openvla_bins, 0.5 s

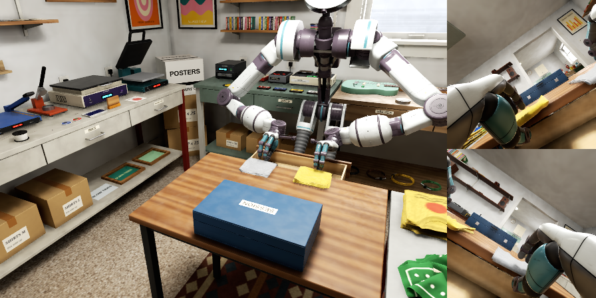R 198 38 1441, -34 87 -36, -31 -46 -83, 42, tips 21 27 153, 30 89 155, 6 89 154. L 420 80 1340, -34 87 -36, 31 46 83, 42, tips 21 -27 153, 30 -89 155, 6 -89 155. Base. Camera 1456, -2 -91 -42

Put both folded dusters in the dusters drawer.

127 130 127 125 127 130 90 128 128 128 128 128 128 128 128 128 127 130 127 125 128 127 89 128 128 128 128 128 128 128 128 128 128 128 128
